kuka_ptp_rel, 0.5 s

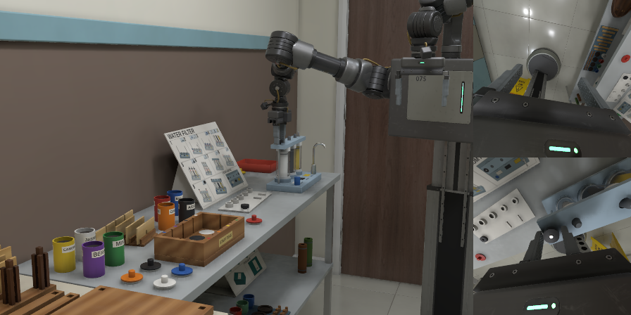R joints 113 30 89 125 70 10 -165, 181 -615 204, 0 0 -100, -99 -14 0, 36. L joints 142 10 -116 105 -61 46 -160, 452 80 407, 0 0 -100, 26 -97 0, 110. Torso joints 803. Base. Camera 1994 758 528, -74 -65 -17, -66 75 0

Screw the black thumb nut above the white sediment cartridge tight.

R: PTP_REL {A1 0.42, A2 0.11, A3 0.16, A4 -0.10, A5 -0.46, A6 0.06, A7 5.10}
R: GRIP(0.0)
L: PTP_REL {A1 -0.04, A2 0.03, A3 0.05, A4 0.14, A5 0.04, A6 -0.11, A7 0.13}
